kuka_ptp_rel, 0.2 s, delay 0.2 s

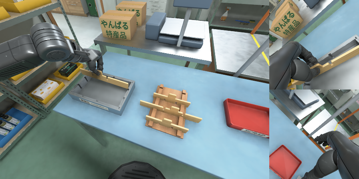R joints 131 83 -72 106 -87 102 -157, 399 -436 303, 0 0 -100, 100 0 0, 96, tips 15 -12 123, 21 106 124, 4 106 125, -13 107 122, -28 104 102. L joints 102 63 -79 122 67 -74 48, 505 229 119, 5 2 -100, -98 20 -5, 2, tips 15 -38 124, 20 -54 126, 4 -55 126, -12 -48 122, -27 -50 109. Torso joints 175. Base. Camera 161 11 450, 62 11 -78, 14 -99 -3

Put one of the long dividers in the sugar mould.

L: PTP_REL {A1 -0.67, A2 0.07, A3 -0.25, A4 0.24, A5 -0.80, A6 0.47, A7 0.37}
L: GRIP(0.0)
